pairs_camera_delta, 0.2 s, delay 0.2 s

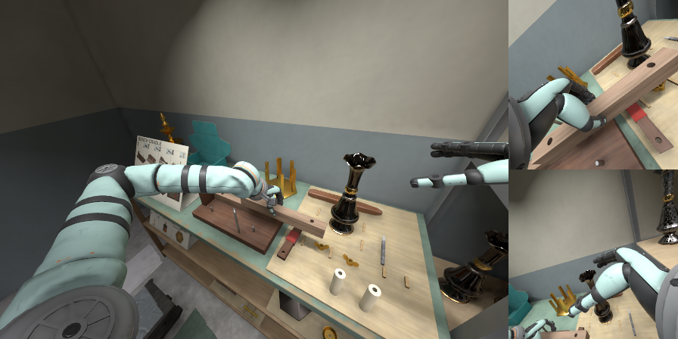R 257 -8 246, -53 -5 85, 75 -50 44, 81, tips 13 -10 103, 18 89 104, 3 90 105. L 74 131 556, 24 87 44, -54 50 -68, 23, tips 13 -22 104, 17 -57 105, 4 -57 105. Base. Head 33 24. Camera 1352, -9 -84 -54

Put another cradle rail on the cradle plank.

R: position x=+0 y=+0 z=+0 rotation rx=+0.0 ry=+0.1 rz=+0.0 | L: position x=-85 y=-15 z=+41 rotation rx=+0.0 ry=-0.2 rz=+0.1 grip=-15 thumb thumb_x=+3 thumb_y=-27 thumb_z=-11 index index_x=+0 index_y=+19 index_z=-7 middle middle_x=+0 middle_y=+11 middle_z=-4 | base forward=+0 left=+0 turn_left=+0.0
